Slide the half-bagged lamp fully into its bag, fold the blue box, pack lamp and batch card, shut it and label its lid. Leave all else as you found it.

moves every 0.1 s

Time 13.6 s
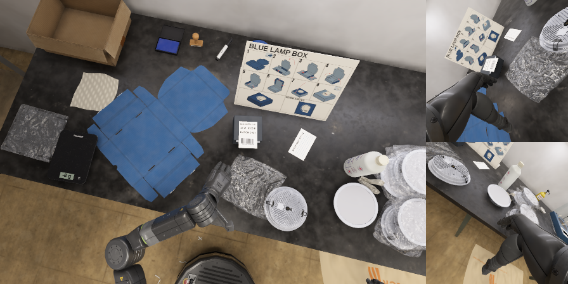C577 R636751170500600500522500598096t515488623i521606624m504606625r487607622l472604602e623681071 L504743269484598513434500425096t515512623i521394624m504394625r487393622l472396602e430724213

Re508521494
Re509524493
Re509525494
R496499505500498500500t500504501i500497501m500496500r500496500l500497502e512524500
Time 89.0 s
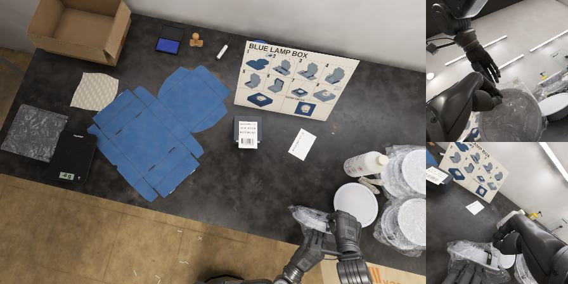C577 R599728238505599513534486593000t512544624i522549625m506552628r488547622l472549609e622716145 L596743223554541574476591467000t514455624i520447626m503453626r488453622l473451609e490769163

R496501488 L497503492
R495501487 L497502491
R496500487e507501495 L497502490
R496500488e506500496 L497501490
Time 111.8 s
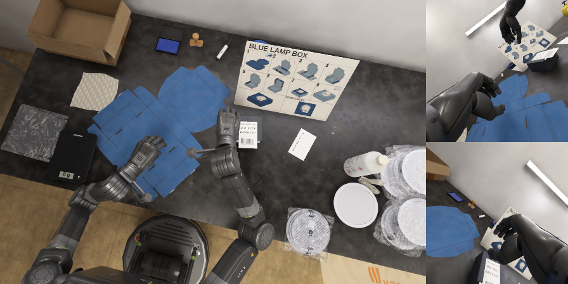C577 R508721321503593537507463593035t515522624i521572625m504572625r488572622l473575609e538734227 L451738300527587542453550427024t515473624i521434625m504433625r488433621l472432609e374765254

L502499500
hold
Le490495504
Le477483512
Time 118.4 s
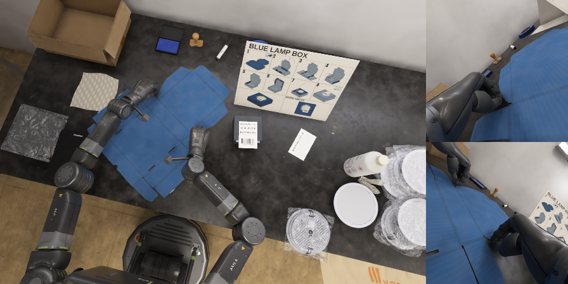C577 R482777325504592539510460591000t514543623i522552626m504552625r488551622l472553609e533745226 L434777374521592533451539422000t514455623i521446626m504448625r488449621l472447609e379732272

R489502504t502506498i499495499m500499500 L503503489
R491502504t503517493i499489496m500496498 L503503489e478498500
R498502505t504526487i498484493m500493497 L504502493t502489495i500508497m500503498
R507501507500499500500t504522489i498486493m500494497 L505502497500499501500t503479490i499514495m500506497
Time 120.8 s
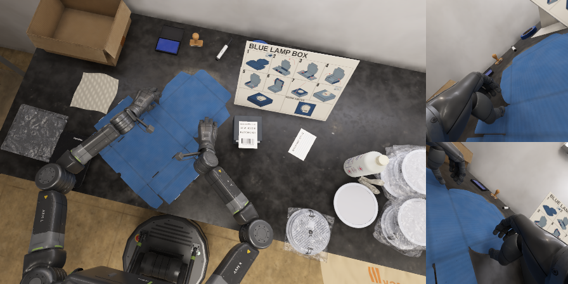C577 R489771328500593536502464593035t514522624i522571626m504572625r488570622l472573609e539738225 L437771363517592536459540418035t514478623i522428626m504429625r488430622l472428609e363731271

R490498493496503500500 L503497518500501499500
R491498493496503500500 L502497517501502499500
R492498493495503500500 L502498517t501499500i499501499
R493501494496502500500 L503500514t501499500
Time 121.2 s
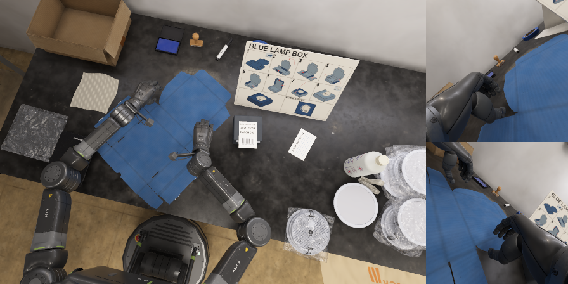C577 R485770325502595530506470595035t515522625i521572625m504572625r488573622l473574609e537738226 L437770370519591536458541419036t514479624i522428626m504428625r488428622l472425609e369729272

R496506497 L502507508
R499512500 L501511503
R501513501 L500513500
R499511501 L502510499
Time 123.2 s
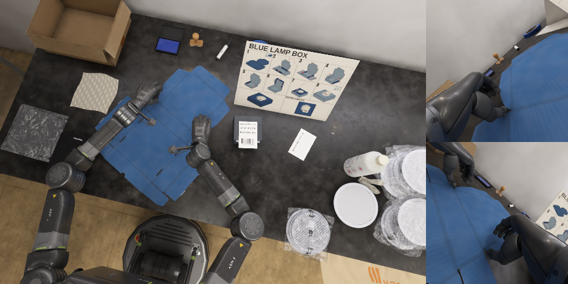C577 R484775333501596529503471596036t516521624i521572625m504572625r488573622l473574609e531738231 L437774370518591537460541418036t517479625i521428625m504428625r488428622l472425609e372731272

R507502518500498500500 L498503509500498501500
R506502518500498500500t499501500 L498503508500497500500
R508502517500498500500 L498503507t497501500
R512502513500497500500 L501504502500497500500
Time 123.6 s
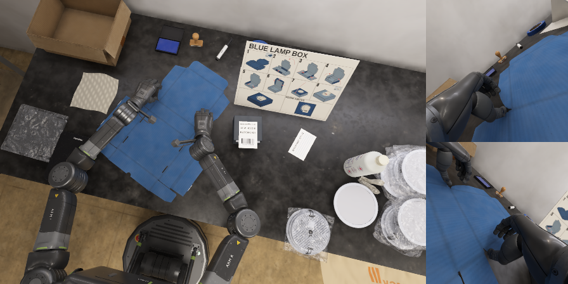C577 R486775339500596529501471596036t516521624i521572625m504572625r488573622l473574609e528736234 L436774373517591537462541417035t516479625i521428625m504428625r488428622l472425609e374731272

R515502509501497500500t499501500 L505503496500497501500t497501500
R516502505501498500500t499501500 L507503493e492501499
R512501504 L506502494501498500500
R507501502500499500500 L504502497
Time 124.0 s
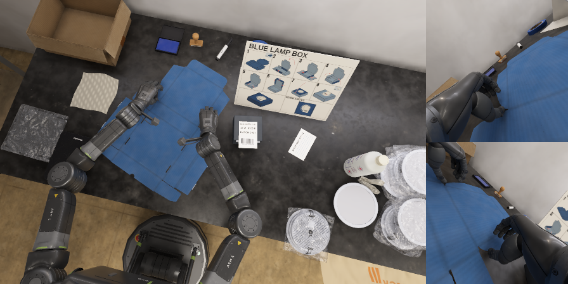C577 R491775341499596529498471596034t515522624i521572625m504572625r488573622l473574609e529736233 L438774370515591538465541416033t512477624i521428625m504428625r488428622l472425609e373731272

Lt502504500
hold
R501501501t499500500 Lt503504500
L501502500t503504501
hold
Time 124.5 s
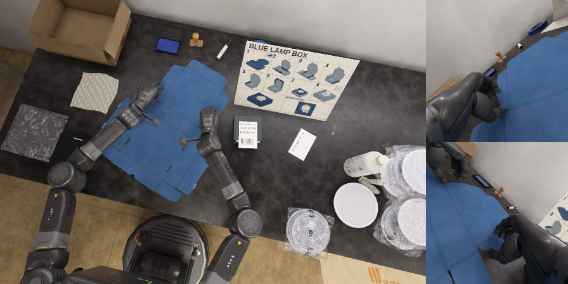C577 R491775341499596529498471596034t515522624i521572625m504572625r488573622l473574609e529735233 L438774370516591538465541416034t513477624i521428625m504428625r488428622l472425609e373732272

Lt503504501
Rt500499500 Lt503505501
L497493498499500500500
L489477494t503505501
L475470488499499501500t503504501
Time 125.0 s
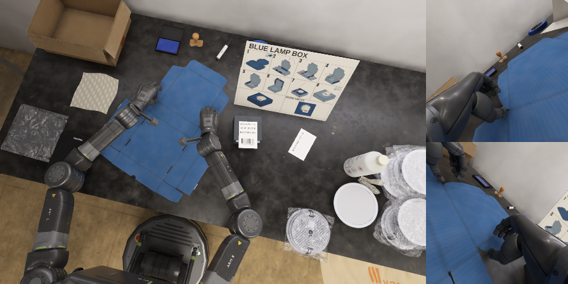C577 R491775341499596529498471596035t514522624i521572625m504572625r488573622l473574609e529735233 L436771369515591537465541416038t516481625i521428625m504428625r488428622l472425609e369730272

L460480482498499501500t500498500
L450495476497499501500t498497499e439495486
L447501475497499501500e439495481
Rt501500500 L447501474497499501500
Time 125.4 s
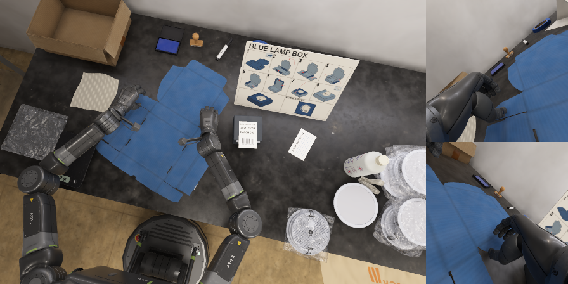C577 R491775341499596529497471596035t514522624i521572625m504572625r488573622l473574609e529735233 L418766360513592536466538414036t515479624i521428625m504428625r488428622l472425609e348728267

L448501474496499501500t500499500
L447501474496499501500
L447500474496499501500
L447500474497499501500
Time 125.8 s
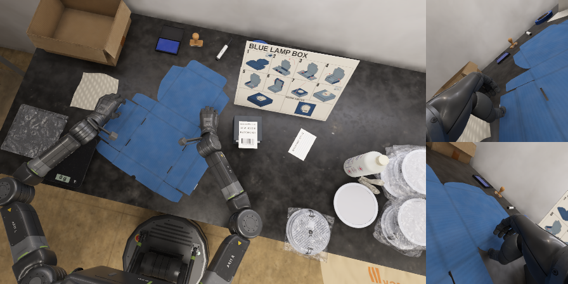C577 R491775341499596529497471596035t515522624i521572625m504572625r488573622l473574609e529735233 L397766349512594532467534412035t515478624i521428625m504428625r488428622l472425609e329726257

L447500474497499501500
L450505475497499501500
L452511477497499501500e468488466
Rt501500500 L464519483497500501500
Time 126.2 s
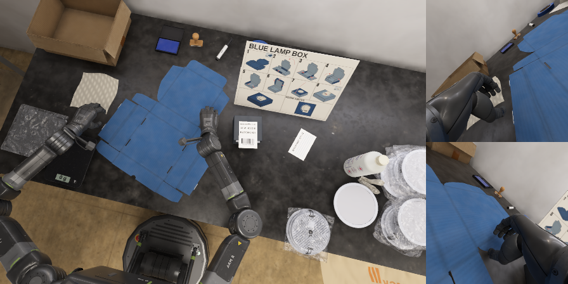C577 R491775341499596529498471596035t515522624i521572625m504572625r488573622l473574609e529735233 L377767339510595529468531410035t515478624i521428625m504428625r488428622l472425609e315722244

L481525491
L499525496
Rt499500500 L509514496
R502501501 L512503494
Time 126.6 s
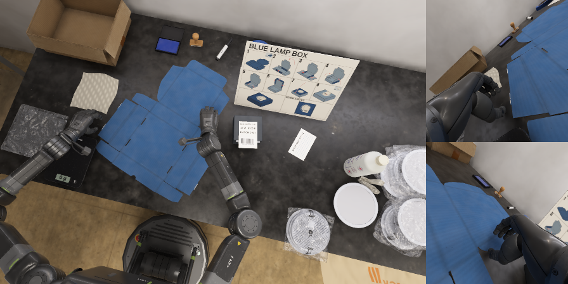C577 R491775341499596529498471596035t516522624i521572625m504572625r488573622l473574609e529735233 L372775336510596528468529410034t515477624i521428625m504428625r488428622l472425609e313723241

R503501501500501500500 L512502492
R504501502500502500500 L510502492
R504501502500501500500 L509502492t501502500
R503501502 L508501493
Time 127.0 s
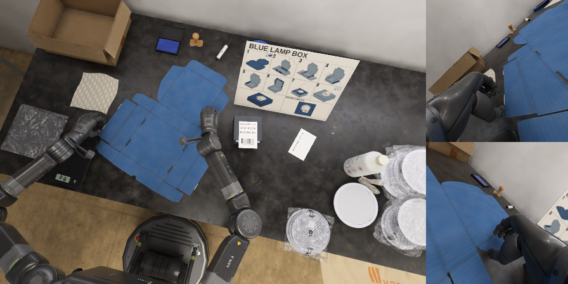C577 R492775341500596529499471596035t515522624i521572625m504572625r488573622l473574609e529735233 L376775333510596528468529410033t514476624i521428625m504428625r488428622l472425609e312723240

R503501502500499500500 L509501493t501503501
R503501502 L509501493t501504501
R503501502500499500500t501500500 L510501492
R503501502 L509492497t503503501
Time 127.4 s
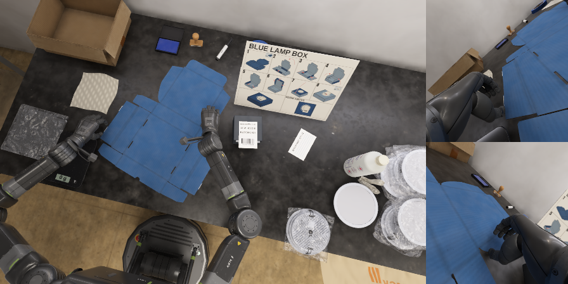C577 R493775342500596529498471596035t514522624i521572625m504572625r488573622l473574609e529735233 L379775330510596528467529410034t513477624i521428625m504428625r488428622l472425609e312724240

R502501502500499501500 L509475506501500500500t503503501
L517468519
L531479528502500500500t500499499
L544495533502501499500t499498499e531506533
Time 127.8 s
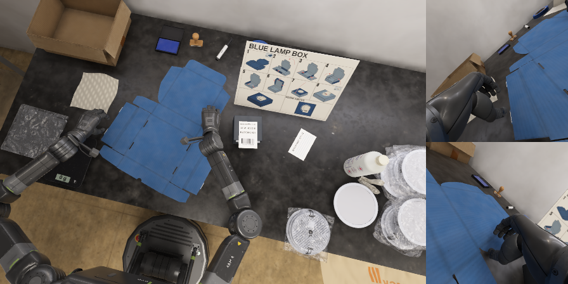C577 R493775342499596529497471596035t515522624i521572625m504572625r488573622l473574609e529735233 L385766335510595529467531411037t516480625i521428625m504428625r488428622l472425609e317723246

L549501536503501499500
L548501536503501499500
L548501535503501499500
L547501535503501499500
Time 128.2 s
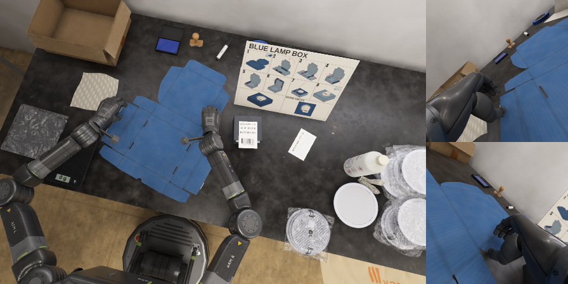C577 R493775342499596529497471596035t515522624i521572625m504572625r488573622l473574609e529735233 L404766349512594532466534412035t515478624i521428625m504428625r488428622l472425609e333727259

L548501535503501499500
L547501535503501499500e548502522
L548501535503501499500e552500520
L547501536504501499500e556499517
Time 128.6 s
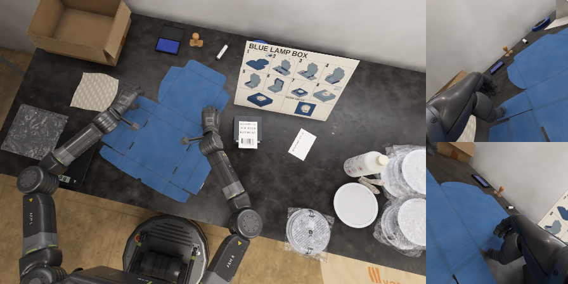C577 R493775342499596529497471596035t515522624i521572625m504572625r488573622l473574609e529735233 L422766363514593534465537414035t515478624i521428625m504428625r488428622l472425609e353728269

L548501536e563498513
Rt499500500 L537501528503500499500e552497507
L521500515
hold
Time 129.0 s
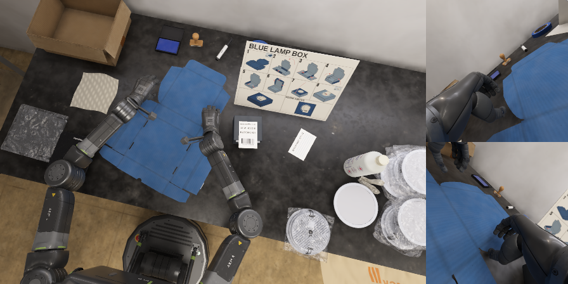C577 R493775342499596529497471596035t515522624i521572625m504572625r488573622l473574609e529735233 L437766373515592537465540415035t515478624i521428625m504428625r488428622l472425609e374726273

hold
Rt501500500
hold
hold
R500501499 L500509499
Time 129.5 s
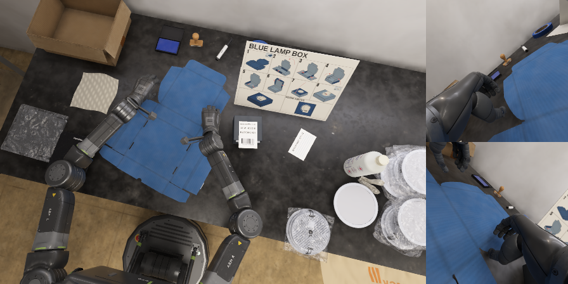C577 R493775342499596529497471596035t515522624i521572625m504572625r488573622l473574609e529735233 L436766374515591538465541416035t515478624i521428625m504428625r488428622l472425609e374727273

R499501498 L499518496
R498502497 L498523494
R497501497 L498520494500501500500
R498501496 L501513494
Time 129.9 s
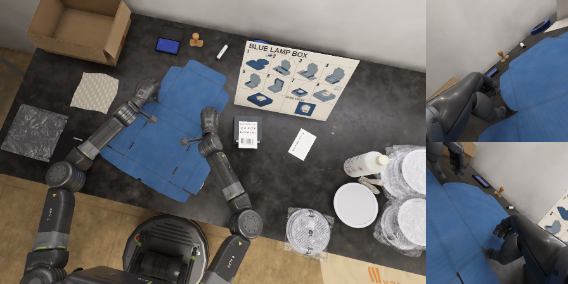C577 R492775341499596529497471596035t515522624i521572625m504572625r488573622l473574609e530736233 L436772372515591538466541415035t515478624i521428625m504428625r488428622l472425609e372731272

R498501496 L504506494
R498501497 L506502493
R498501497 L505502492
R499501497 L503502490500499500500
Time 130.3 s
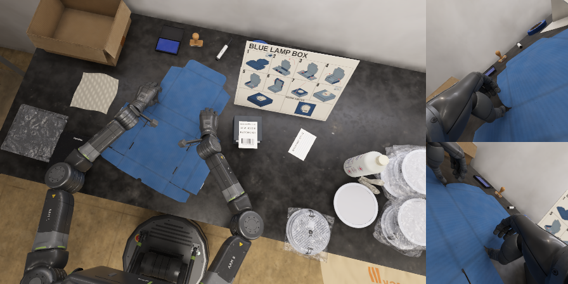C577 R491775339499596529497471596035t515522624i521572625m504572625r488573622l473574609e530736232 L437774369516591538465541416033t515477624i521428625m504428625r488428622l472425609e370732271

R501501496500499500500 L500502487500498500500t500502501
R504501495500498500500e506496498 L499502481500497500500
R506501492500497500500 L497502476499497501500t500504501
R504501490500497500500t499499500 L497502473499497501500t501506501
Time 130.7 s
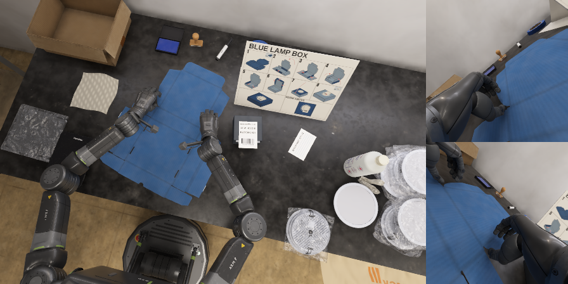C577 R491775337498596529495470595034t515522624i521572625m504572625r488573622l473574609e533735230 L436774362514591538468541415031t515474624i521428625m504428625r488428622l472425609e364735270

R501501488500497500500 L495502472500497500500t501507501e474505493
R499501487499497500500 L494502472t501507501e473505492
R499501486 L493502472500498500500t501507501
R498501486500498500500 L493503472499498501500t500507501
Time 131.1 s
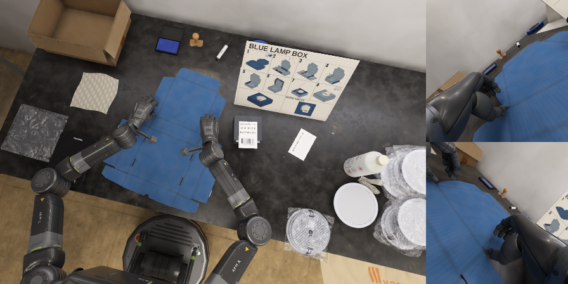C577 R491775331497596529492471595035t515522624i521572625m504572625r488573622l473574609e537736227 L434774351513591539471542414033t515476624i521428625m504428625r488428622l472425609e355737267

R498501485500498500500 L494503472499498501500
R500501483500498500500 L497503472t500508500
R501501479 L500503472499499500500
R504501476 L503503472t500508500
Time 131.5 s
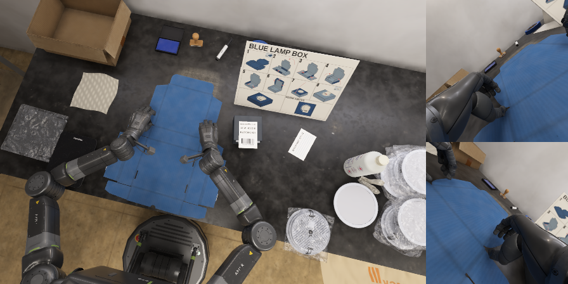C577 R490775324497596529489471595035t515522624i521572625m504572625r488573622l473574609e542737223 L432774340512591539472541413034t515478624i521428625m504428625r488428622l472425609e349740264

R505501474 L504503471e489503494
R505502474t501500500 L505503471t500507501e490502494
R505502474 L505504471e491503494
R505501474 L505504471e493505494
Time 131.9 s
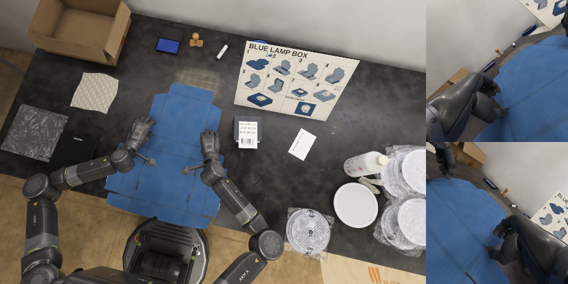C577 R492775314497596529489470595034t515523624i521572625m504572625r488573622l473574609e548738215 L433774328512591539473541413036t515479624i521428625m504428625r488428622l472425609e346741262

R505501474499499500500t500499501 L505504471e493505495
R505501474t500498501 L506503471t501506501
R505501474 L506504471
R505502473 L505504471499499501500
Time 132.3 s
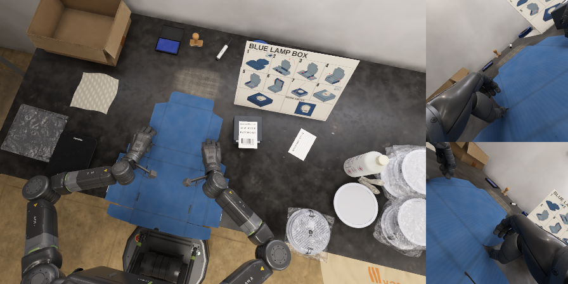C577 R494775303497596529489471595034t515523625i521572625m504572625r488573622l473574609e553738208 L435774317512591539473541413035t514478624i521428625m504428625r488428622l472425609e345743261

R505502474 L505504472
R504501479t500498500 L505503476
R505499485 L504501483
R508489494e506489495 L499491494e493493500
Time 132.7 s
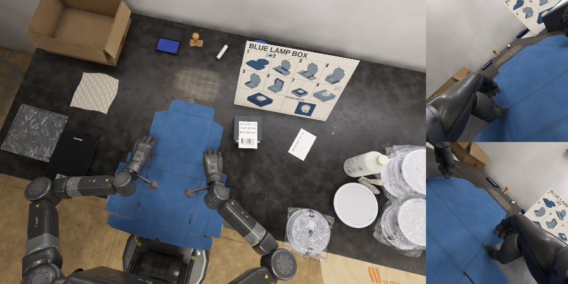C577 R495775294497596529488471595035t515521625i521572625m504572625r488573622l473574609e557737201 L436774308512591539474541413036t515480625i521428625m504428625r488428622l472425609e346746260

R511477501e506483499 L495479504500500500500e490485502
R511468504t500501500e506480501 L494468508t501500500e489480504
R509469503 L495468507t500496499
R506479502 L498478504t500495499
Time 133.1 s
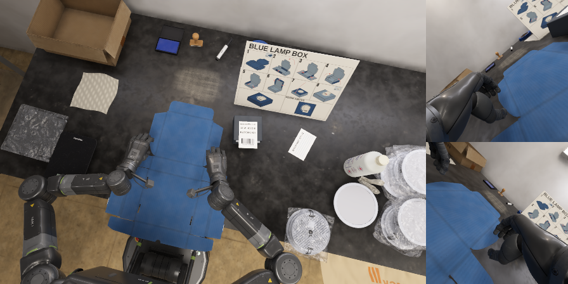C577 R499764294497596529488471595035t515521625i521572625m504572625r488573622l473574609e559731200 L433764309512591539474541413039t516482625i521428625m504428625r488428622l472425609e344740261

R503491502
hold
hold
hold
B499500500
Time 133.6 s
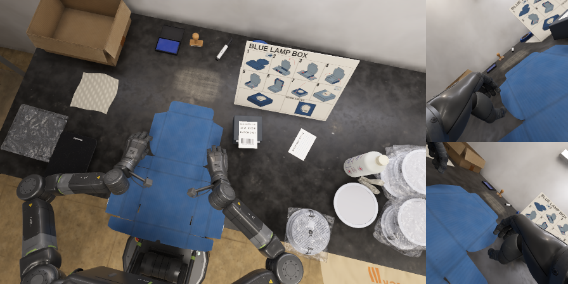C577 R499762295497596529488471595035t515522625i521572625m504572625r488573622l473574609e559730201 L433761309512591539474541413036t516479624i521428625m504428625r488428622l472425609e344738262

B491501500
B476503500
L501499499 B460505501
B449507501
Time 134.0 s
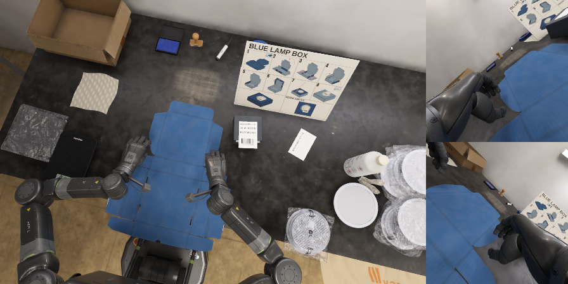C577 R497763288497596528489472595035t515522625i521572625m504572625r488573622l473574609e557730192 L431762303511592539473540412036t516479624i521428625m504428625r488428622l472425609e341738254

B444508502
B446510503
B457508503
B473506501
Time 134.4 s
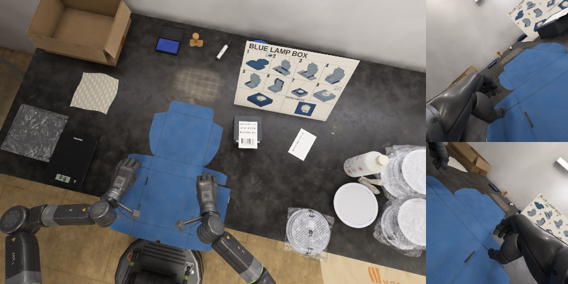C577 R488762266497596529488471595035t515522625i521572625m504572625r488573622l473574609e549730173 L423761281512591540474541413036t516479624i521428625m504428625r488428622l472425609e332738233

hold
R502502504500500501500
hold
hold
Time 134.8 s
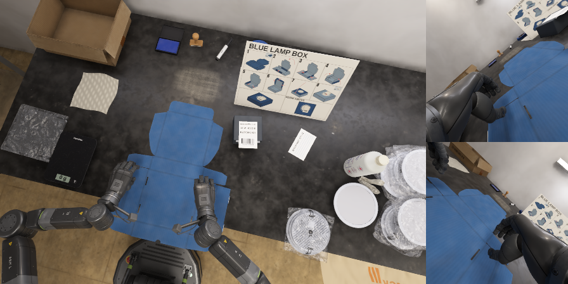C577 R487763266496596529488471595035t515522625i521572625m504572625r488573622l473574609e547730171 L422762280511591539474540412036t516479624i521428625m504428625r488428622l472425609e331738231

hold
hold
hold
hold
